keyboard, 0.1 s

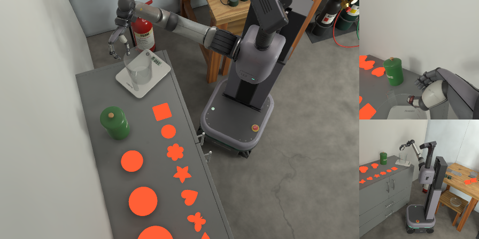R -249 1183 745, 34 69 -64, -90 4 -43, 27, tips 12 19 105, 18 59 105, 4 59 105, -10 60 102. Camera 2238, -1 93 36, 100 1 0

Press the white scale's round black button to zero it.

> d14 r1 w17 k1 q1 l1
